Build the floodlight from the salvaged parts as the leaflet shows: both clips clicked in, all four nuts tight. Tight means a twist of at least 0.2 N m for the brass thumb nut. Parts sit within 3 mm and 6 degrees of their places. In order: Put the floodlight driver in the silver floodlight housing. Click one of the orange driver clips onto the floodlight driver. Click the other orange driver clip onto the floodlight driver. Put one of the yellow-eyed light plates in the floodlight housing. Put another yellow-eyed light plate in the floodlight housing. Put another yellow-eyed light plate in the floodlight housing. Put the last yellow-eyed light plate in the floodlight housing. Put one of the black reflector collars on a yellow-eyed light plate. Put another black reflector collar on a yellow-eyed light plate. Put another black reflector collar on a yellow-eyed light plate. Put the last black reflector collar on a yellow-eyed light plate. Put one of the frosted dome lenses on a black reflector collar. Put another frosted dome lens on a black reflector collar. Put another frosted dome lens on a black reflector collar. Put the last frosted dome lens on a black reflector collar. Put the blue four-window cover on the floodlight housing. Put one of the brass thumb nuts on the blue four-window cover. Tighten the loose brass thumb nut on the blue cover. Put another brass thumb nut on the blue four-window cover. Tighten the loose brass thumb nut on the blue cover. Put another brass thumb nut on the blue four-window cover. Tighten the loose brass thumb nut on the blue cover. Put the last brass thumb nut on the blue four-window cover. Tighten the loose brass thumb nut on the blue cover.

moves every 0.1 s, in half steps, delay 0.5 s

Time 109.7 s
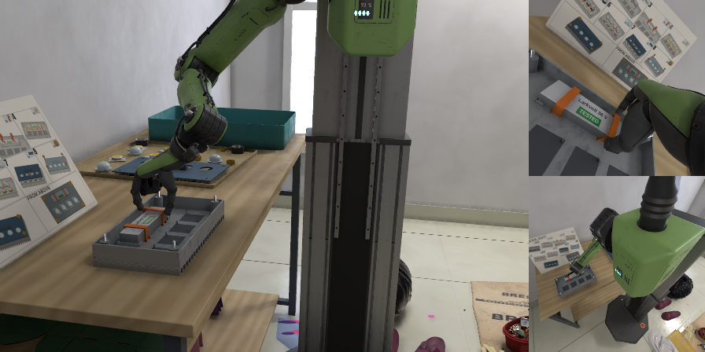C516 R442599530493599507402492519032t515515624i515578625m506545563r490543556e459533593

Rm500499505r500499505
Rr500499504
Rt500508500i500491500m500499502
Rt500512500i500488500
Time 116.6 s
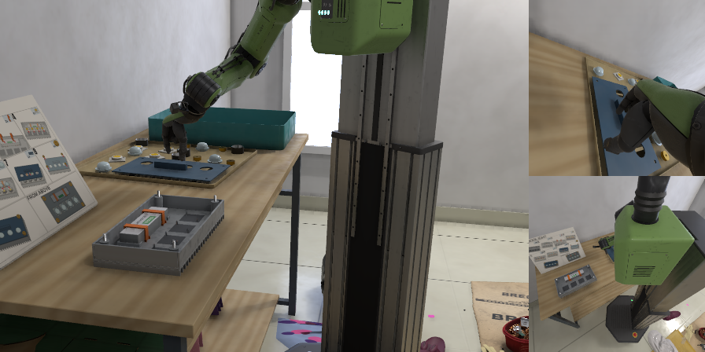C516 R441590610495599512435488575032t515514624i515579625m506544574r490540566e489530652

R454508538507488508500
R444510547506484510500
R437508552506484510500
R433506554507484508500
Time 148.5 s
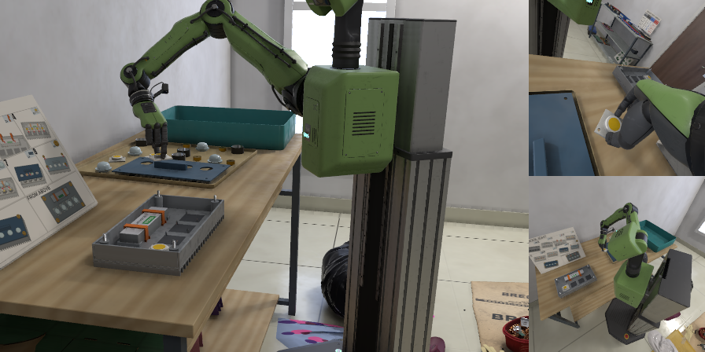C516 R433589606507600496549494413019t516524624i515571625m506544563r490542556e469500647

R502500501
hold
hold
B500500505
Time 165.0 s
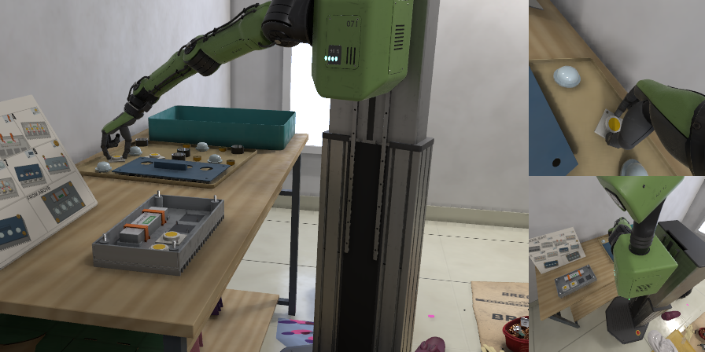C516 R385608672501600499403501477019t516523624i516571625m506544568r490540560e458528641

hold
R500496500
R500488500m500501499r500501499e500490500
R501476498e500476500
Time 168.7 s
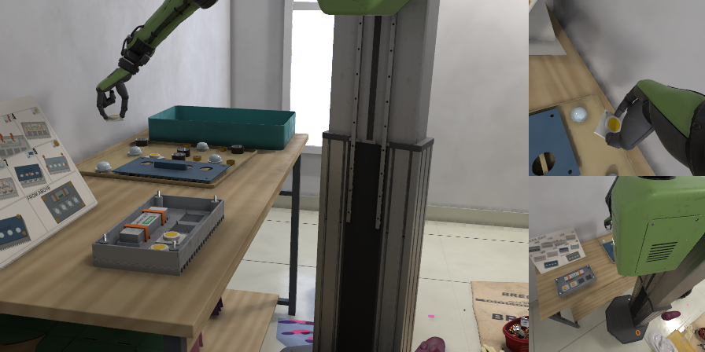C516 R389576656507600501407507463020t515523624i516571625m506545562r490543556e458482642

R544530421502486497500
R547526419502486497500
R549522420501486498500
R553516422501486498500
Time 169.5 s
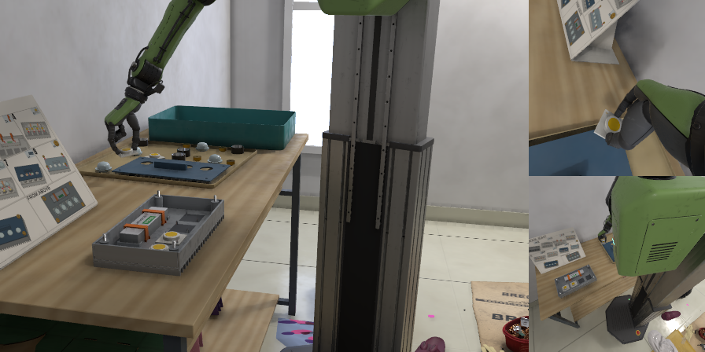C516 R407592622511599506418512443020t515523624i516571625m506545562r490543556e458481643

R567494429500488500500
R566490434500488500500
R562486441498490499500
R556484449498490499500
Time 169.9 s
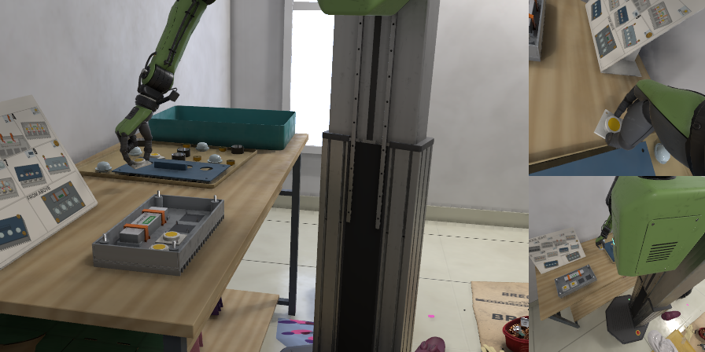C516 R419594606511599508424514436020t515523624i516571625m506545562r490543556e459480643

R550484455498492499500
R544486462498494499500
R537486470498494499500
R529488477
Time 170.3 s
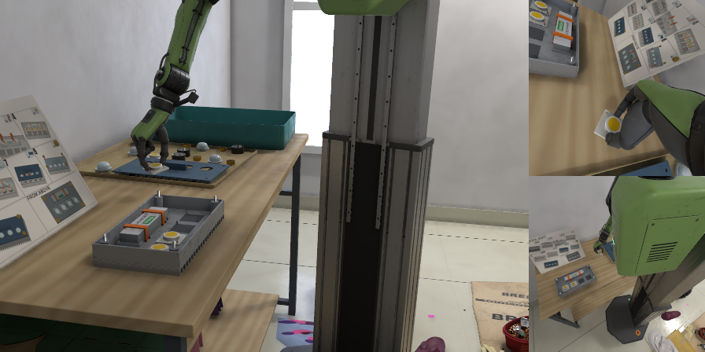C516 R433593592510599509430514430020t515523624i516571625m506545562r490543556e460481644

R520490484500498500500
R512494491500498500500
R505498496
hold
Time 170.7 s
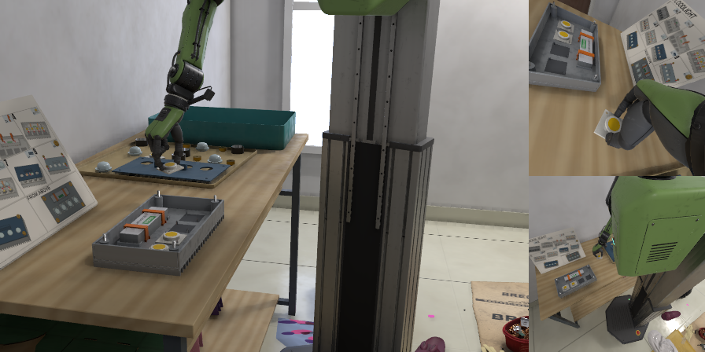C516 R443589584509599509434513426020t515523624i516571625m506545562r490543556e462482645

hold
B500500503
B500500513
B500500528
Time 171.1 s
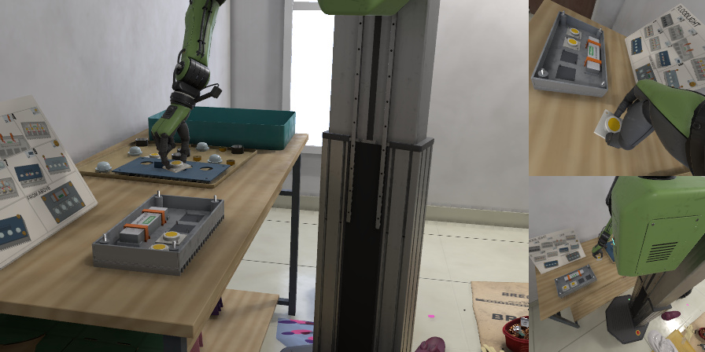C516 R446588582509599509435513425020t515523624i516571625m506545562r490543556e463483645

B500500543
B500500554
R500498496 B500500563
B500500570
B500500574
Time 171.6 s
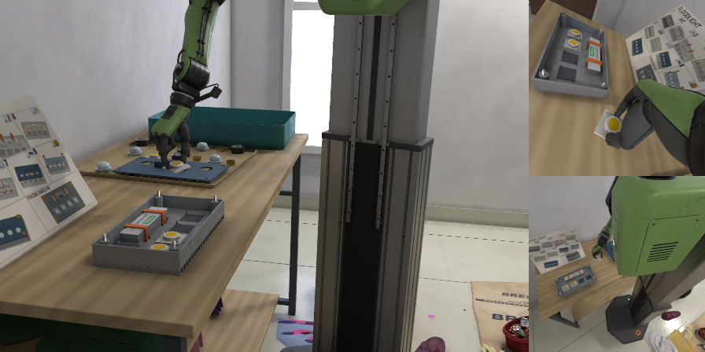C516 R446588579509599509437513424020t515523624i516571625m506545562r490543556e460483642

B500500574
B500500571
B500500565
B500500557
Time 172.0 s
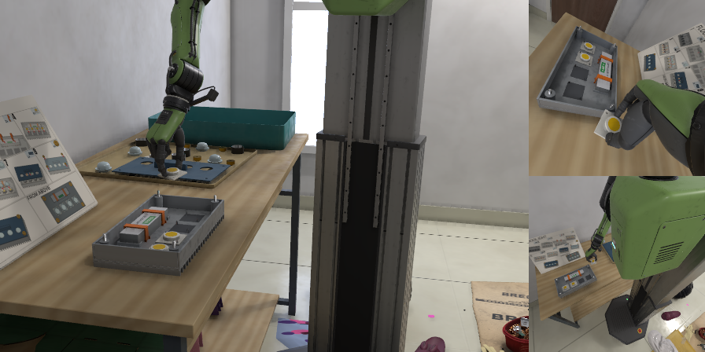C516 R447588560507599510451513414020t515523624i516571625m506545562r490543556e449483623

B500500545
B500500531
R499500502 B500500517
hold
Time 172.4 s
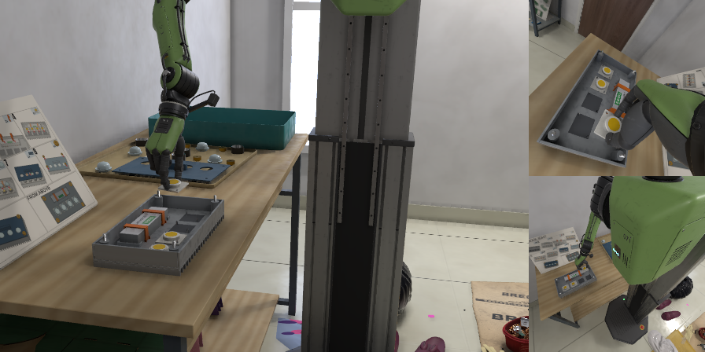C516 R452588536505599512470513405020t515523624i516571625m506545562r490543556e441483598

R499502502
hold
hold
hold
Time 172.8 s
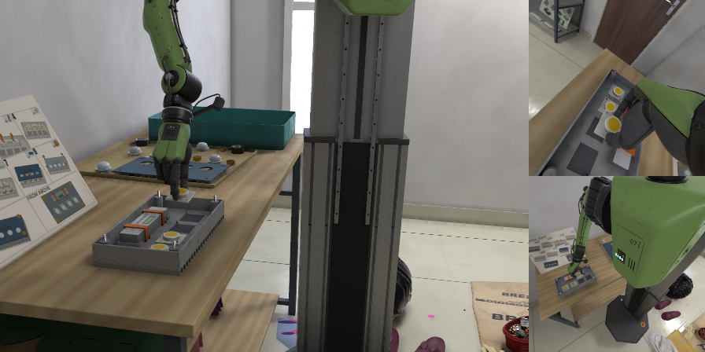C516 R458588523503599512482513402020t515523624i516571625m506545562r490543556e439482586

R499520502493500501500
R499540502487502499500
R501546503485502498500
R501540503488500498500
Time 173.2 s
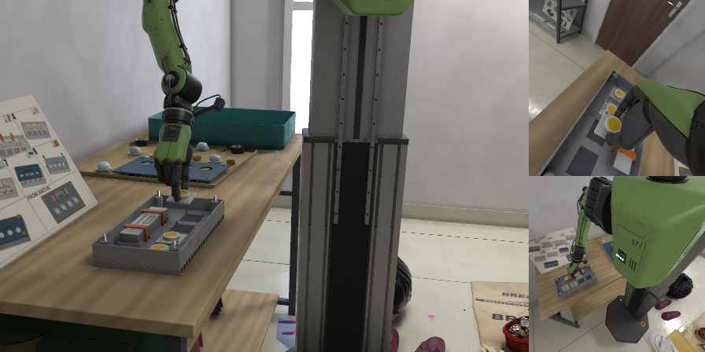C516 R458588523503599512482513402020t515523624i516571625m506545562r490543556e440483586

R499532502490500497500
R500526500492502498500
R501518498494500499500
R501512498
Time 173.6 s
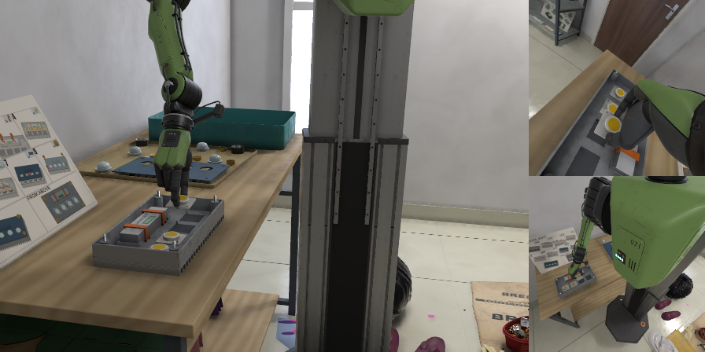C516 R457594523504600506482507402020t515523624i516571625m506545562r490543556e447493595

hold
R502502501
hold
R500500500
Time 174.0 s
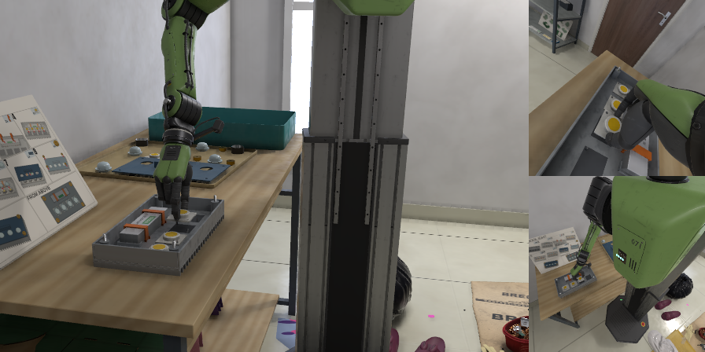C516 R458600523506600499481501402020t515523624i516571625m506545562r490543556e454499598

R500502500
R499508502499502502500
R500514500
R502516501497500501500
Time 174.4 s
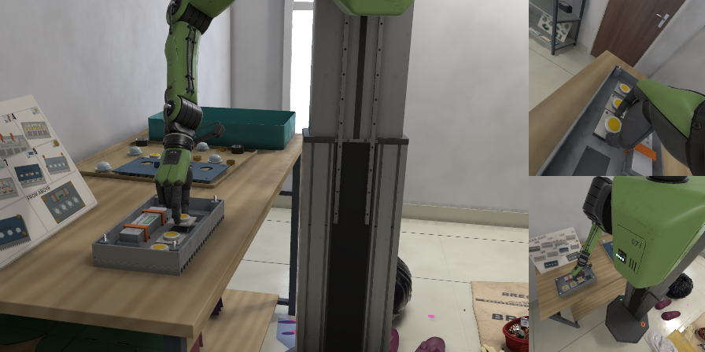C516 R458601523506600498482499402020t515523624i516571625m506545562r490543556e455501598

R502512501497500501500
R502510501499500502500
R500506500
hold
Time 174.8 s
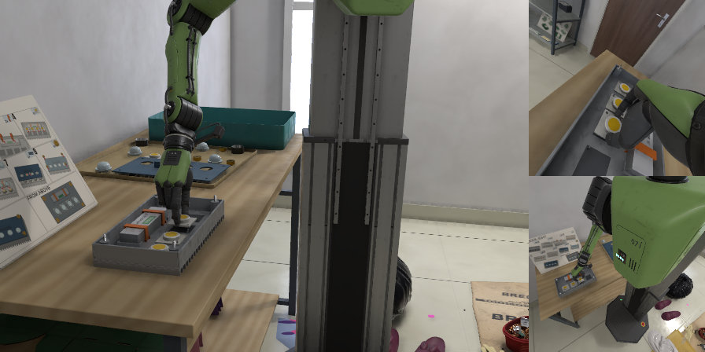C516 R457603523505600498481499402020t515523624i516571625m506545562r490543556e456502599

hold
hold
R500502500t500506499i500494499m500499503r500499502
Rt500499500i500501500m500498507r500499505
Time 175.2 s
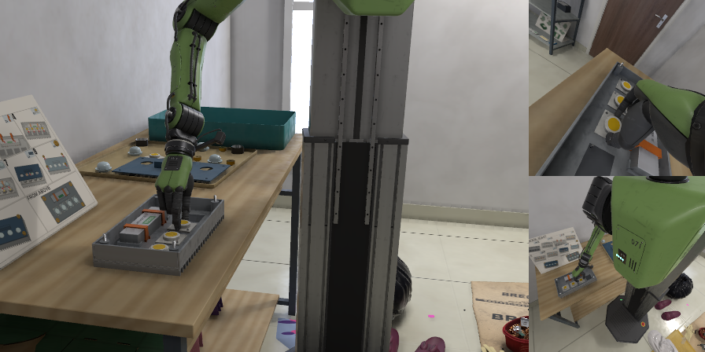C516 R458605524504600496481497402019t515523624i516571625m506545562r490543556e458505599

Rt500494500i500505500m500500508r500498509
Ri500506500m500501507r500498508
Rt500493501m500500506r500499505
Rt500495501i500501500
R501500498r500500501
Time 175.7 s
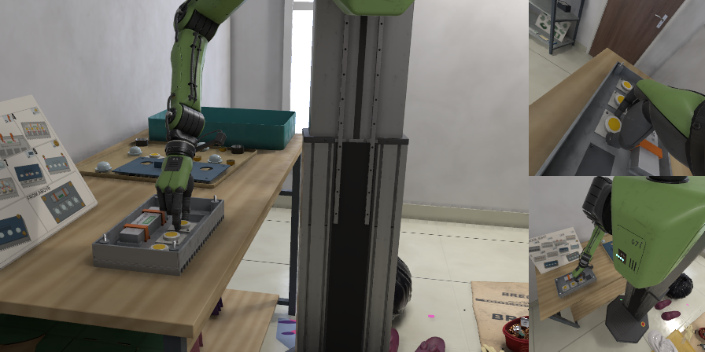C516 R458605524504600496481497402019t515523624i515571625m506544565r490542558e458505599

R501496498t500501500
R500480500503498499500
R497464498505496496500
R486452497506494494500
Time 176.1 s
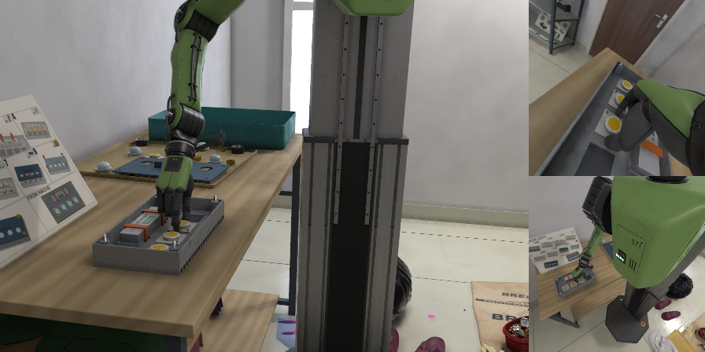C516 R458605524504600496481497402029t515516625i515577625m506544574r490540566e459505600

R473450494507490492500
R447456493506484490500
R425466495503480486500
R411480508501484487500
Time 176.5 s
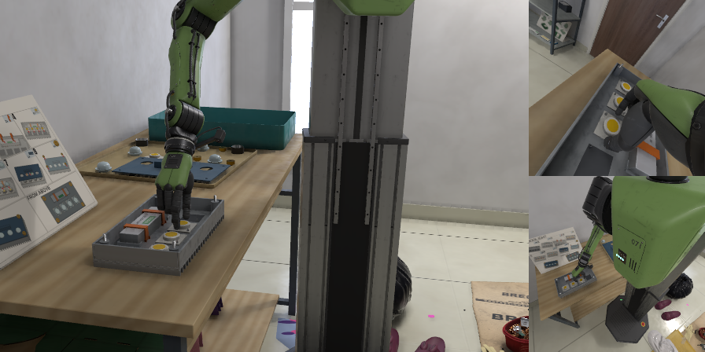C516 R457601523505600498482499402028t515517625i515576625m506543574r490540566e454500598

R409488525500490488500
R410488539500494491500
R412484543499496493500
R415478547497498494500
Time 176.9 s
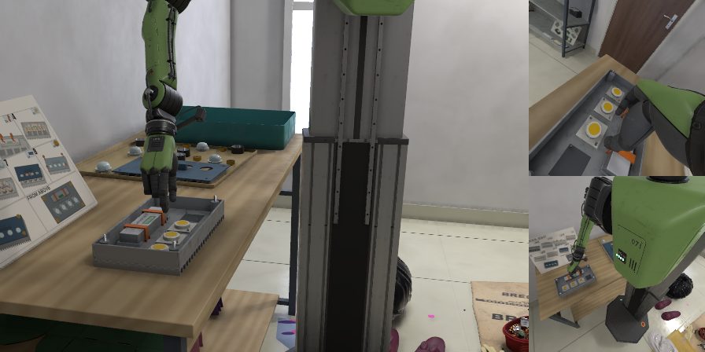C516 R447592522513599503493504400028t515517625i515576625m506543574r490540566e440484586

R418472548497498494500
R423466549498498495500
R426460551497500496500
R431454551
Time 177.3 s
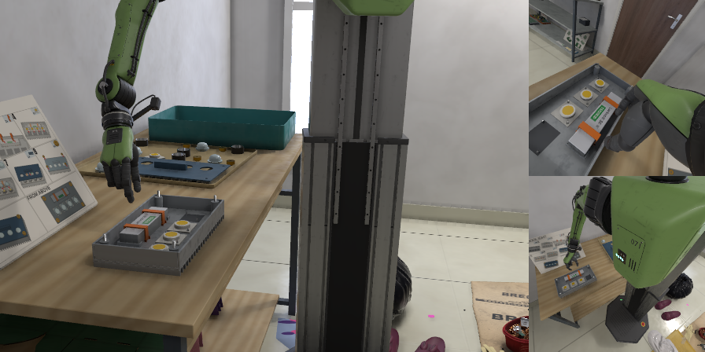C516 R428589529520598504499504400028t515517625i515576625m506543574r490540566e437479581

R434450553497502496500
R437446552497504498500
R440444554498504499500
R447440555499506502500
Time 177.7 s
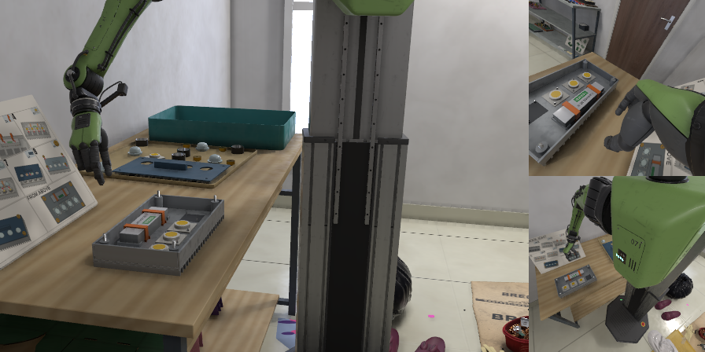C516 R410582540524597502500502400028t515517625i515576625m506543574r490540566e437479580

R451438555498506503500
R456440555498508503500
R459444553497510505500
R467450548497512505500
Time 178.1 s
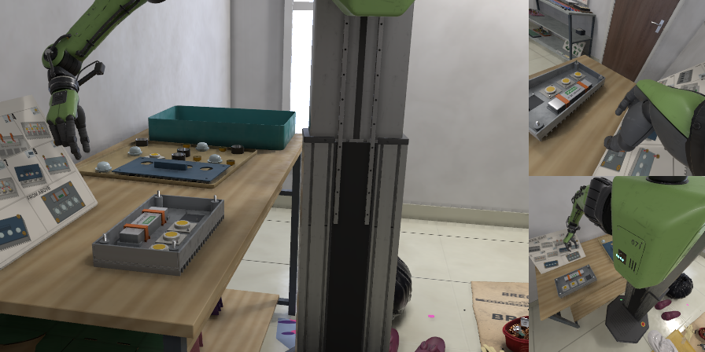C516 R396570551526597500498500400028t515517625i515576625m506543574r490540566e437480580

R472456542497510505500
R478464536499510506500
R480468528499508506500
R486474522499506506500
